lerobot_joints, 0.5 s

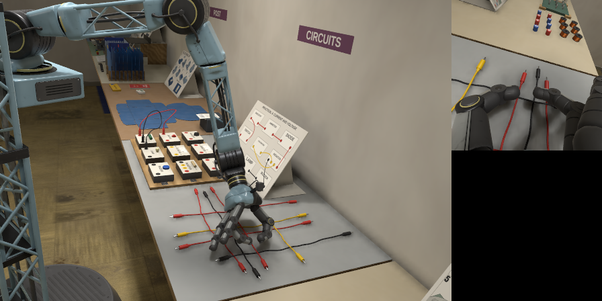R joints 56 73 2 93 72 -49 60, 338 -723 48, -35 -71 -61, -93 32 16, 22, tips 0 -24 158, 30 125 157, 0 21 160, -30 124 157. Torso joints 707. Base. Camera -431 -1201 712, 72 58 -39, 65 -75 8
{"j1.pos": 56.5, "j2.pos": 72.8, "j3.pos": 2.4, "j4.pos": 92.9, "j5.pos": 71.6, "j6.pos": -48.5, "j7.pos": 60.2, "grip.pos": 15, "thumb_x.pos": 0.0, "thumb_y.pos": -24.3, "thumb_z.pos": 157.8, "index_x.pos": 30.3, "index_y.pos": 124.6, "index_z.pos": 157.1, "middle_x.pos": 0.0, "middle_y.pos": 21.5, "middle_z.pos": 160.0, "ring_x.pos": -30.3, "ring_y.pos": 124.2, "ring_z.pos": 156.6, "t1.pos": 707.3, "forward.pos": 0.0, "left.pos": 0.0, "turn_left.pos": 0.0}

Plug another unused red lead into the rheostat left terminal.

{"j1.pos": 56.3, "j2.pos": 73.8, "j3.pos": 2.2, "j4.pos": 92.4, "j5.pos": 70.7, "j6.pos": -48.5, "j7.pos": 60.9, "grip.pos": 15, "thumb_x.pos": 0.0, "thumb_y.pos": -24.2, "thumb_z.pos": 157.9, "index_x.pos": 30.3, "index_y.pos": 125.0, "index_z.pos": 156.8, "middle_x.pos": 0.0, "middle_y.pos": 21.7, "middle_z.pos": 160.1, "ring_x.pos": -30.3, "ring_y.pos": 124.3, "ring_z.pos": 156.5, "t1.pos": 707.4, "forward.pos": 0.0, "left.pos": 0.0, "turn_left.pos": 0.0}
